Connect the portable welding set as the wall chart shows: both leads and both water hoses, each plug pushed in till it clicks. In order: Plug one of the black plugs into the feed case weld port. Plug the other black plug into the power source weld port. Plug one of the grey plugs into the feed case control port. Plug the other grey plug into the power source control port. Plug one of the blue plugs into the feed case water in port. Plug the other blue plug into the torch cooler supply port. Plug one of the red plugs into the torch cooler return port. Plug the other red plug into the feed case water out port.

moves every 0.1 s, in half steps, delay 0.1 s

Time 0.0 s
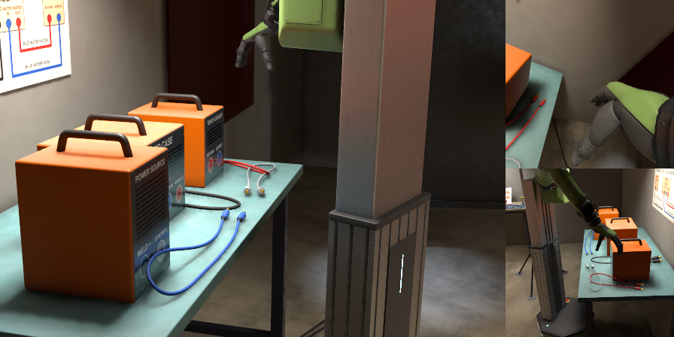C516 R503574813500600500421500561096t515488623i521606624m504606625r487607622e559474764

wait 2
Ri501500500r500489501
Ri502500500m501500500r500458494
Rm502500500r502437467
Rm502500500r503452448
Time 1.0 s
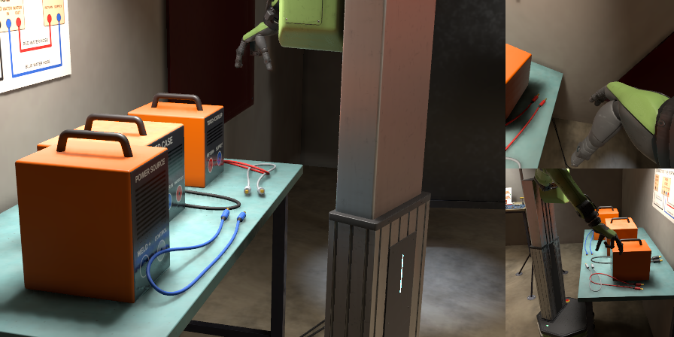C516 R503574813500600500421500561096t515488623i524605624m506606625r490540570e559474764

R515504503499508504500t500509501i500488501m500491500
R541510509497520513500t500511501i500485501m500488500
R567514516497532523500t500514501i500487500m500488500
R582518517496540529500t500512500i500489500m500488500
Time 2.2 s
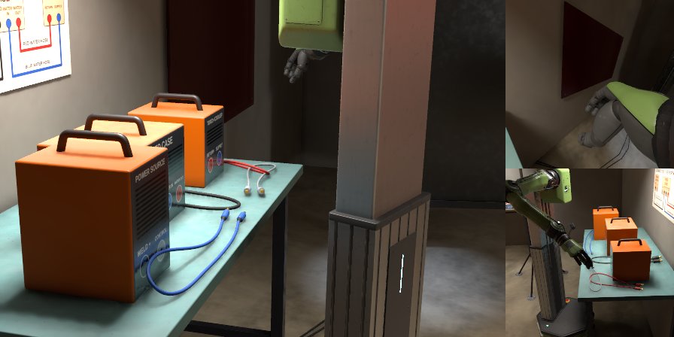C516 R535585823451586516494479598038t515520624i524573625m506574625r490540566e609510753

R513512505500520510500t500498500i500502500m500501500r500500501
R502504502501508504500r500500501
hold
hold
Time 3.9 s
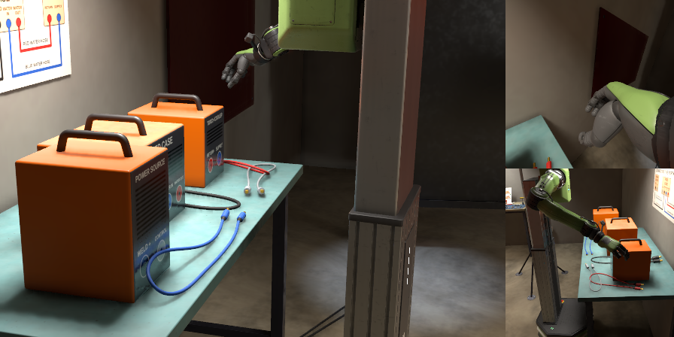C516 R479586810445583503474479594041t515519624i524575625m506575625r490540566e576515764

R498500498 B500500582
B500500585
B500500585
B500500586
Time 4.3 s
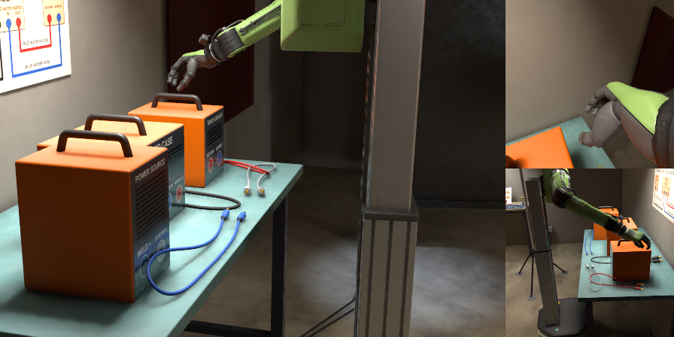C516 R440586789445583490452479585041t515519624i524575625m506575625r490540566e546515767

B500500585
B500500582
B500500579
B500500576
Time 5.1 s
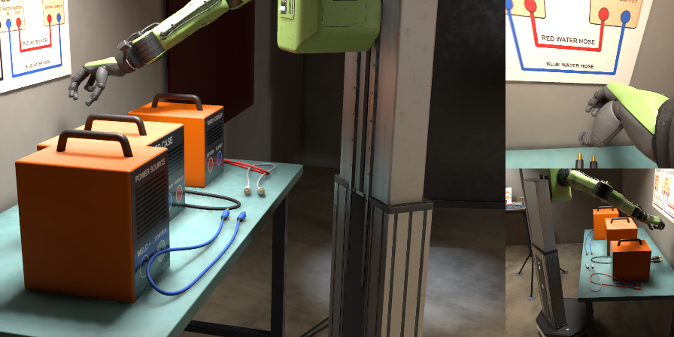C516 R386586726455583467419479555041t515519624i524575625m506575625r490540566e489515753

B500500547
B500500538
R501500502 B500500529
B500500521
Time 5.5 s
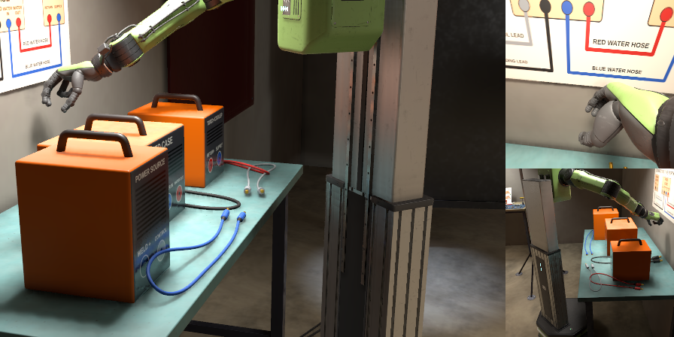C516 R376586705460583462413479544041t515519624i524575625m506575625r490540566e474515744

R500500503 B500500512
hold
hold
hold
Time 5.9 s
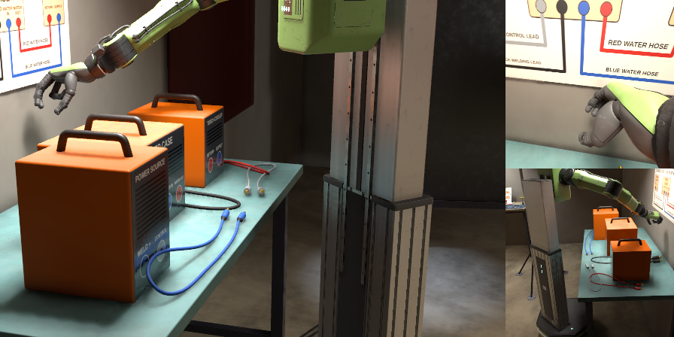C516 R374586700461583460412479542041t515519624i524575625m506575625r490540566e470515741

R510522515494512499500 B500500500
R524546530489528495500
R533564543484540494500
R537572549481546494500
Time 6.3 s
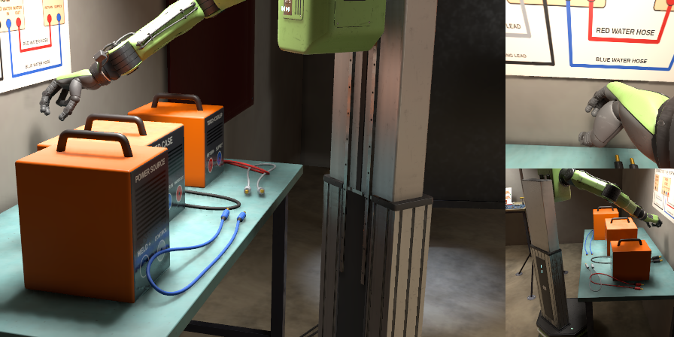C516 R378594705456581462420484558041t515519624i524575625m506575625r490540566e475524741

R541578552483550493500
R543580550484550492500
R544576552490552490500
R544572555495552489500
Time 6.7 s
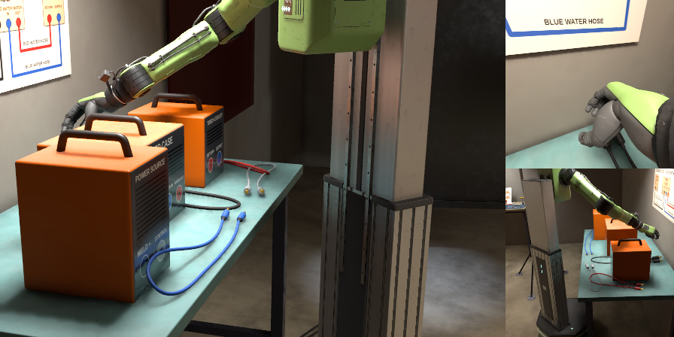C516 R386611717448580470446496584041t515519624i524575625m506575625r490540566e484541738

R549576549493552490500
R553578541489550491500
R548568523485538493500
R535550507488526496500
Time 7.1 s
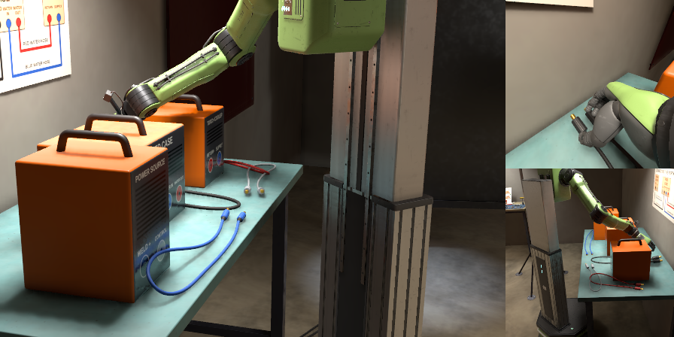C516 R396625725446582482474505597041t515519624i524575625m506575625r490540566e489551734

R520528501492514499500
hold
hold
hold
R487506502
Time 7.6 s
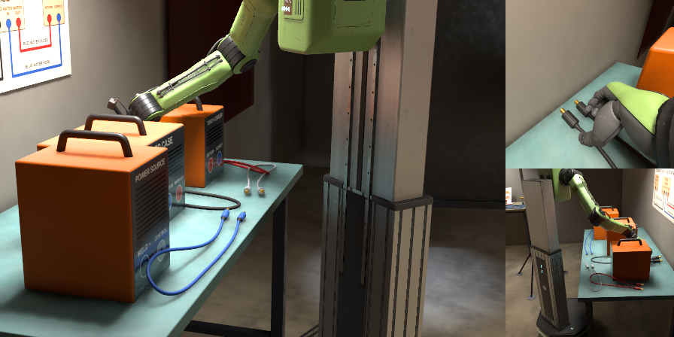C516 R399630726445581482483510598041t515519624i524575625m506575625r490540566e492555731

R472512505500502500500
R460520506
R457528506497502500500
R460534502
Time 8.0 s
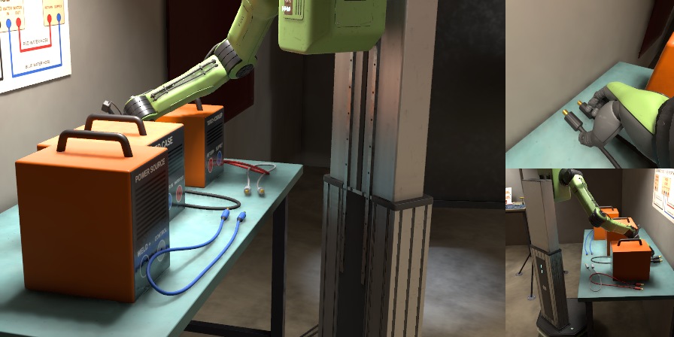C516 R393633727445582482484510598041t515519624i524575625m506575625r490540566e487561724

R466538500496500498500
R479534498498500497500
R492528499499502496500m500501501
R500528500m499504502
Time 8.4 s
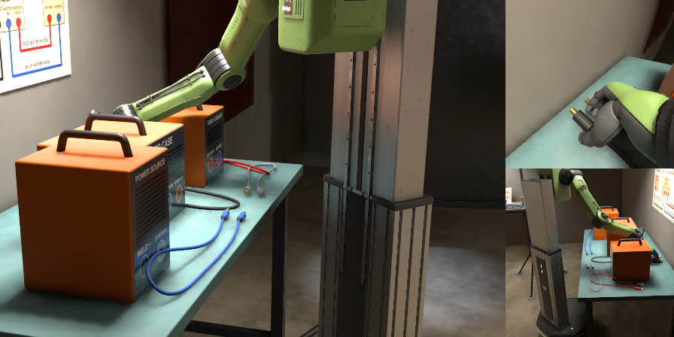C516 R387639726446582481484512598040t515519624i524575625m507572624r490540566e483564718

Rm499506502
Rm498508502
Rm498509503
Rm498511503
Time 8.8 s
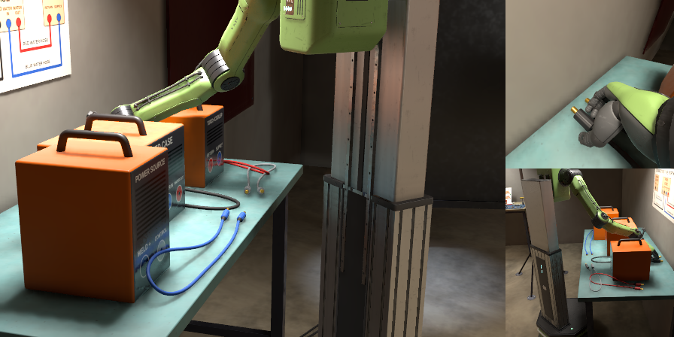C516 R386639726447583482484512598038t515519624i524575625m508569624r490540566e481565716

R503522500m498512503
R502520503m497512503
R502520503m497513503
Rm496511502
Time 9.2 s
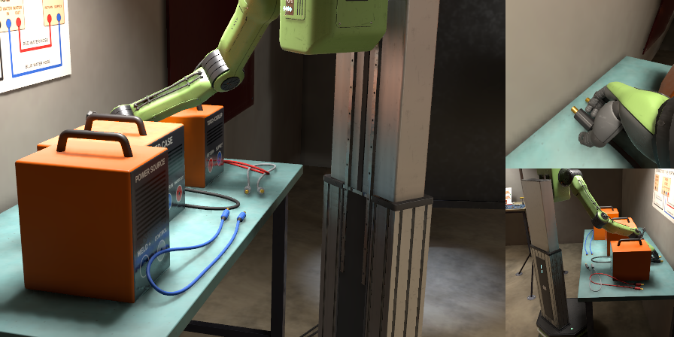C516 R386639726447583482485512598040t515518624i524575625m507573625r490540566e481565716

hold
hold
Rt500504500i500496500m499500501
Rt500505500m500496500
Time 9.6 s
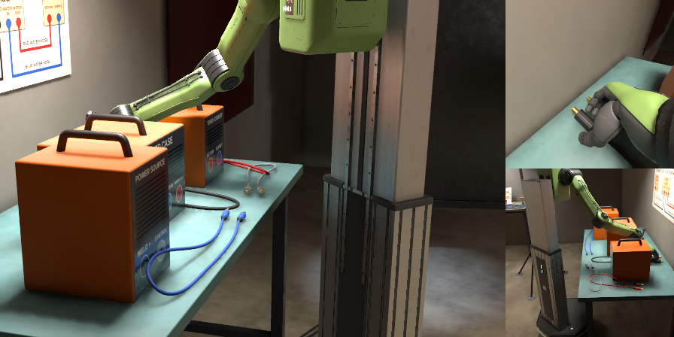C516 R386639726447583482484511598042t515519624i524575625m506576626r490540566e481565716

Ri500496500m500495499
Rt500504500i500496500m499494499
Ri500496500m499496500
Rt500503500i500496500m499497501
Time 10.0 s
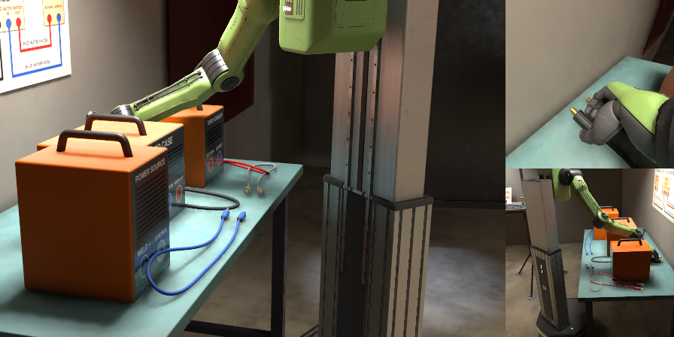C516 R386639727447583482484512598030t515524624i524570625m508568624r490540566e481565716

Rt500503500i500501500m499502501
R502502496498500501500t500504500i500501500
hold
R502502499t499504500
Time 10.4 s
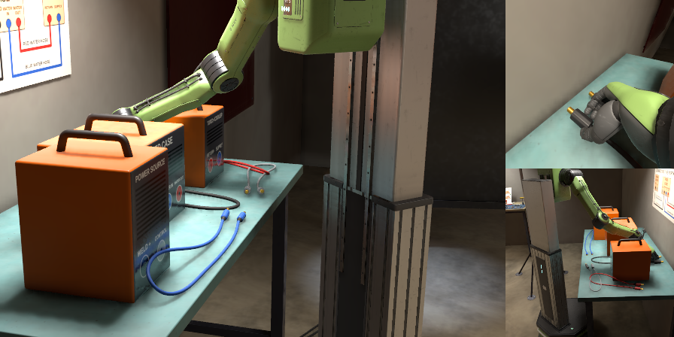C516 R387642727447583481485513598026t516527624i524568625m506568625r490540566e482565716

Rt499504500
Rt500504499i500497500m500497499
Rt501517495i499491498m500491497r500500498
Rt503530487i498483495m500485494r500500497
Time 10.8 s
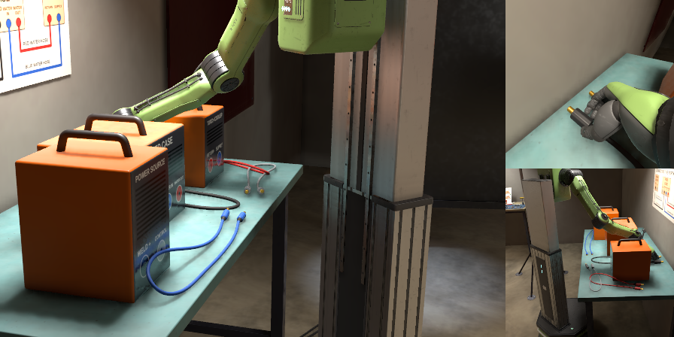C516 R387642726447582481485513598023t516530624i524569625m506568625r490540566e482565716

Rt504535483i497480493m499484493r500500497
Rt503532484i498483494m499483492r500500497
Rt502530486i498485495m499481492r500500497
Rt501526488i498488496m500484494r500500497
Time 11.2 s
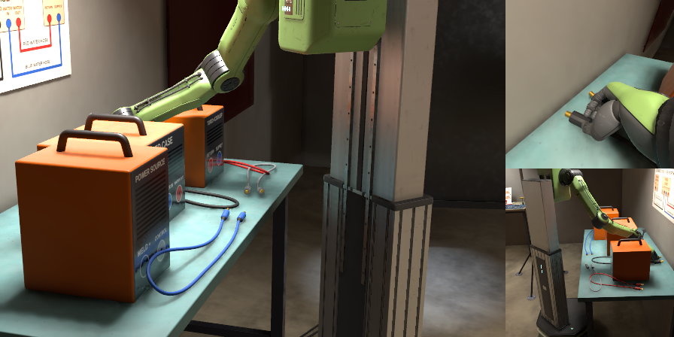C516 R387641726446582481485513598011t519538622i523562624m506565625r490540562e482565716

Rt501527487m500484493r500501497
R500502500t501528486i498489496r500501497
R500472500502498503500
R500440500504496509500t501529484i499488495m499483492r500501498
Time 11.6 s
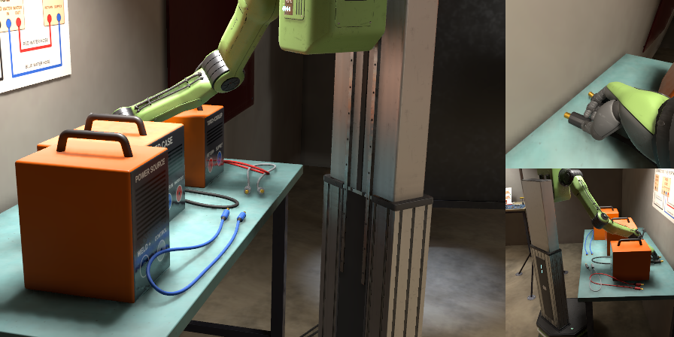C516 R387641726446582481485513598009t519538622i523560624m506564625r490541558e482565716

R500446500t500519490i499489496m499490496
R502474499501498504500i498486495m500495499r500501499
Rt497486508i501501502m501507507r500498510
R499500498t497488508i501500502m501506507r500498510
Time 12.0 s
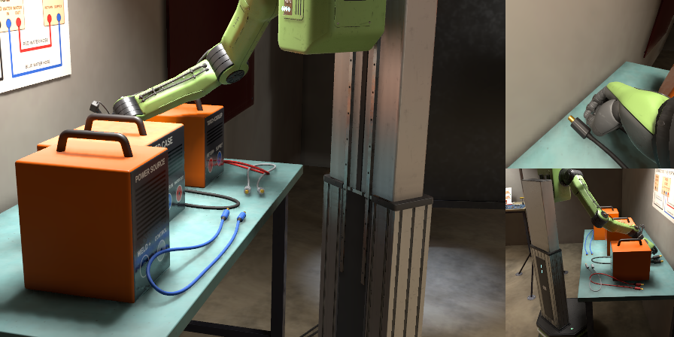C516 R387632726443580482483510598000t518554617i523559624m505549618r490542556e485561723

Rt497491506i501498501m501504505
Rt498497502i500496500m500498502
R498494501502498499500t499491500i500501500m500506500
R492472503510492497500t500483500i500511500m500515500
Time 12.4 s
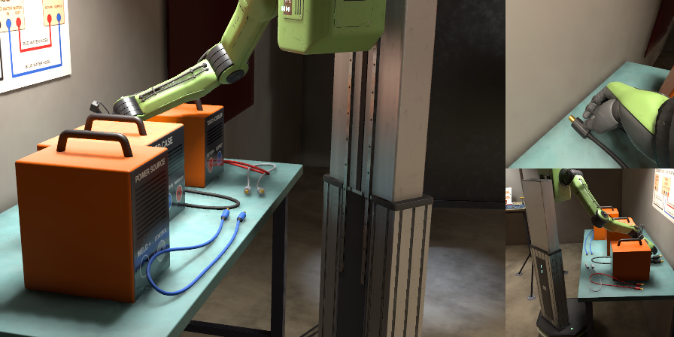C516 R387632726443580481482510598000t515542624i524558625m506553626r490540566e485561723

R482448503519488496500t500480500i500515500m500519500
R470430499527490490500
R464424494530498484500
R465438478523512477500i500502500
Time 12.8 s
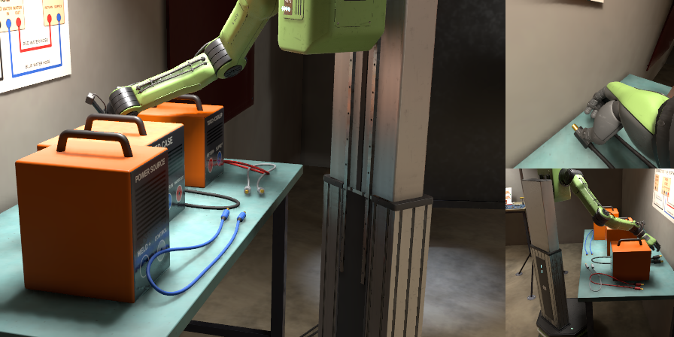C516 R384623727447584488476499597033t515523624i524571625m506571625r490540566e482557725

R474460467510522473500
R485480462500520476500
R493490466497514482500
R499498481497508490500
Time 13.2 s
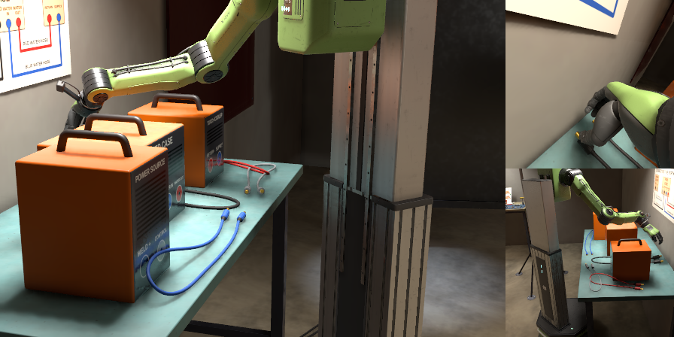C516 R378614722462593502486493599037t515521624i524573625m506573626r490540566e471560715

hold
hold
R500500500
B500500498
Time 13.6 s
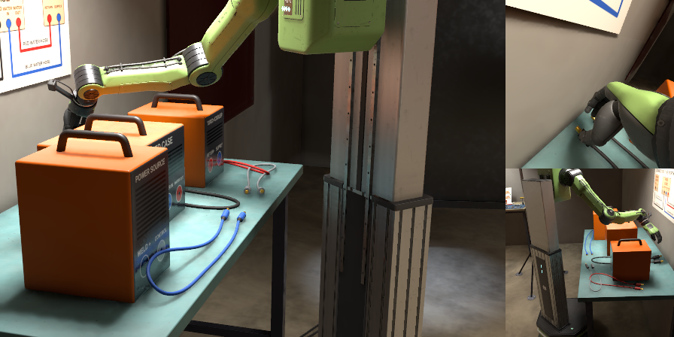C516 R378613719467594502490495599037t515521624i524573625m506573626r490540566e469561712

B500500487
B500500469
R502500503 B500500454
B500500448
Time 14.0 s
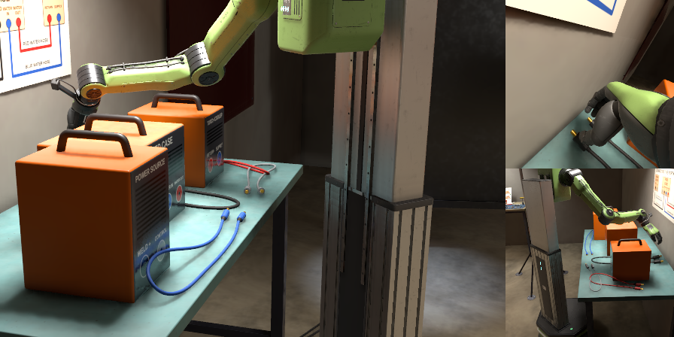C516 R381613725467594503493494600037t515521624i524573625m506573626r490540566e472561715

B500500454
B500500471
hold
R497498494
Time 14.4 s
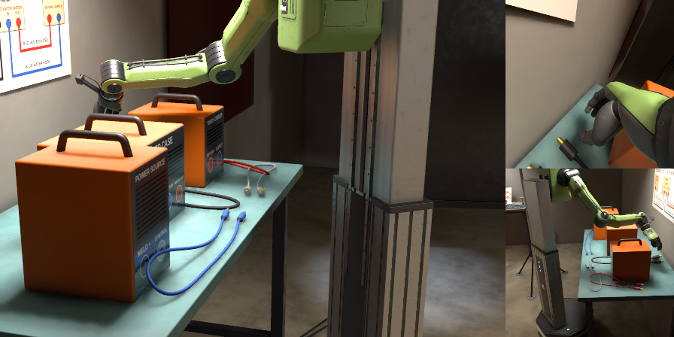C516 R394613747467594507506495600037t515521624i524573625m506573626r490540566e482561724

hold
hold
hold
hold
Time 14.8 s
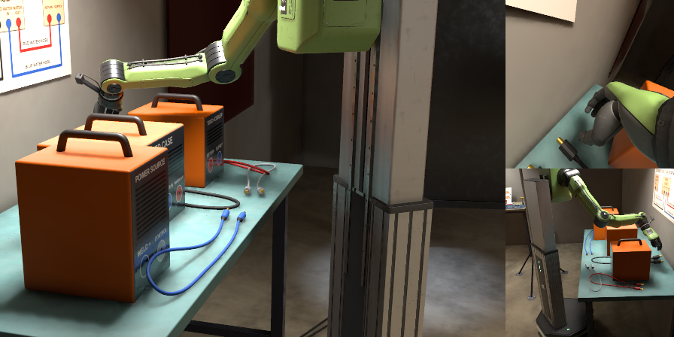C516 R394613746467594507506495600037t515521624i524573625m506573626r490540566e482561724

R500508500e500508500
R499524499e500526500
R499542499e500542500
R499550499e500548497
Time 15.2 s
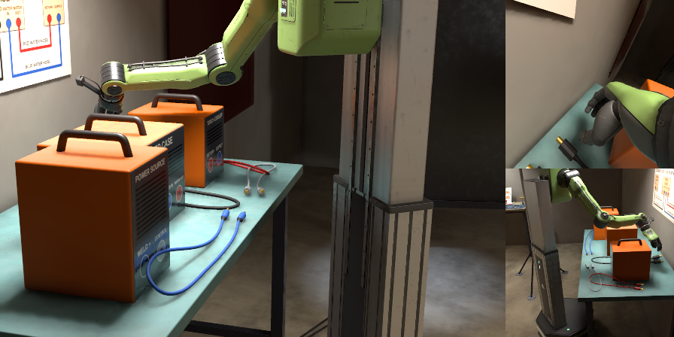C516 R394616746467594507506494600037t515521624i524573625m506573626r490540566e482563724

R500552500e500548497
R501546499e500546500
R501532499e500536500
R499514499
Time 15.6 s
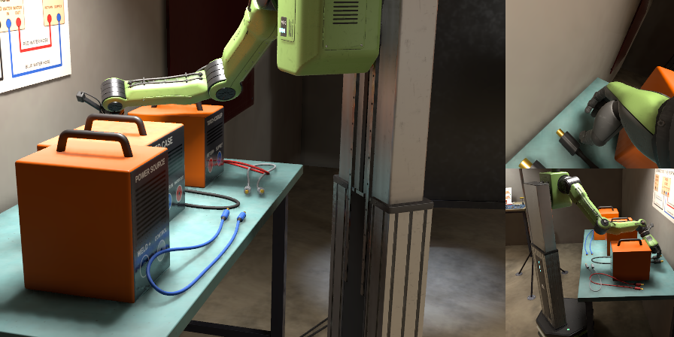C516 R394626746467594507506495600037t515521624i524573625m506573626r490540566e482573724

hold
hold
hold
hold
